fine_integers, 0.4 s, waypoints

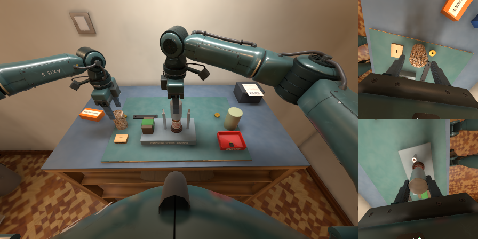R 485 1 174, 0 0 -100, -100 1 0, 42. L 533 254 113, 0 -1 -100, 100 -1 0, 67. Base. Head -1 46. Camera 110 -2 495, 69 -2 -72, -2 -100 0
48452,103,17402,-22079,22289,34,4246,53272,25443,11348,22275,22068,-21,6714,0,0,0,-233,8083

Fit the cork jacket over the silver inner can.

48330,37,16880,-22064,22284,30,3555,53325,25410,9247,22278,22066,-21,6714,0,1,1,-239,8083
